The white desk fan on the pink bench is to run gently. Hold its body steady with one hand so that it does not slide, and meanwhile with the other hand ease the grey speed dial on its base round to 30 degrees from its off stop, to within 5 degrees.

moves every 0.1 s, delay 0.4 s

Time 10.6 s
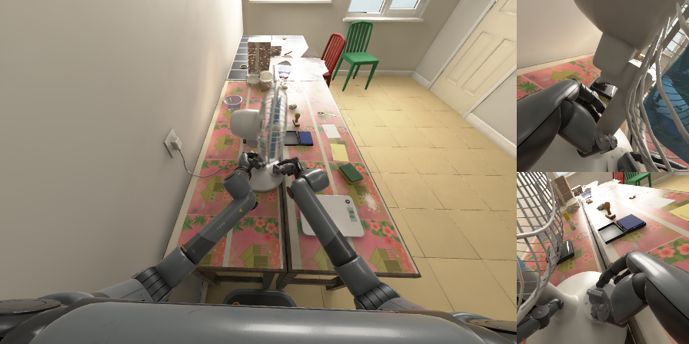C550 R520644376425558531549518585015t516525623i525568625m506545564r487542557e567621253 L500632380569550553561500421031t517481624i525434625m506433625r486438621e435620260

R515487493t501484500i502516500m500499507r500498506 L488489488500489500500t500514500i502482500m500483500r499484500e499503489
R524481489500501500500m500500506r500500505 L483485482500486500500t500509500i501488500r499487500e504505481
R530476487 L479481478500483500500t500504500r499492500e500504482
R533474485500501500500r500500502 L475478474500482500500e495502485
R533473485500501500500m500500501 L474478473500483501500e498503483
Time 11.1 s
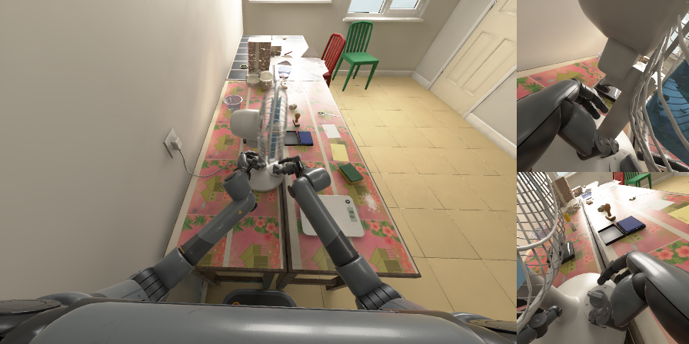C550 R522641375425558531549518585030t516514624i526579625m506544568r487541561e569621252 L498631379566550557565500424051t517489623i526422625m506422625r485423621e433620259

R528477487500501500500m500500501r500500501 L479481476500486501500e503503483
R521483491500501500500 L484486481500490500500
R512491496 L491492490500494500500
hold
hold
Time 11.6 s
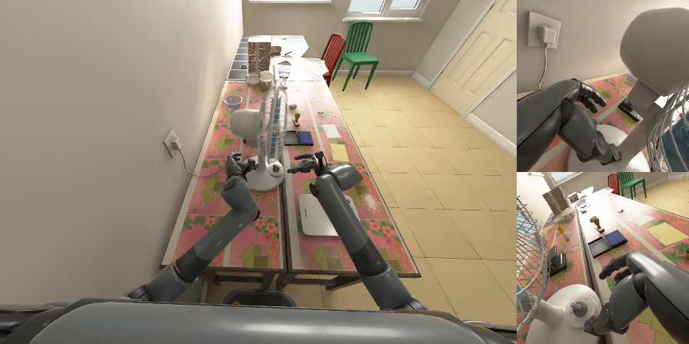C550 R539627368426558533552518584046t517503623i527589625m506544574r487540566e582618245 L484619365544550575586500449071t517497623i528410625m506410625r484410621e433622248

hold
R500500499
hold
hold
hold
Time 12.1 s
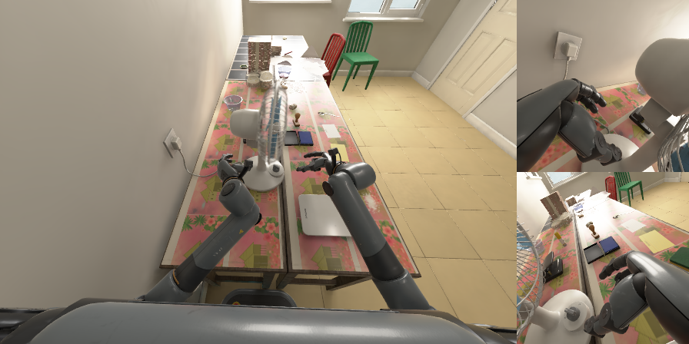C550 R544624366426558534552518583046t517503623i527589625m506544575r487540567e584618244 L480617362538550578590500456071t517497623i528410625m506410625r484410621e434623245

hold
hold
hold
hold
hold
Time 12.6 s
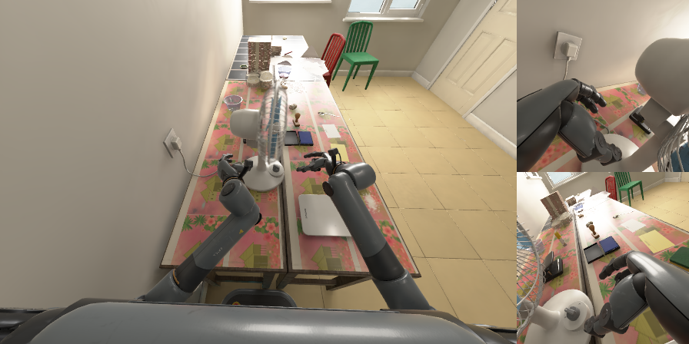C550 R544624366426558534552518583046t517503623i527589625m506544575r487540567e584618243 L480617362538550578590500456071t517497623i528410625m506410625r484410621e434623246

hold
hold
hold
hold
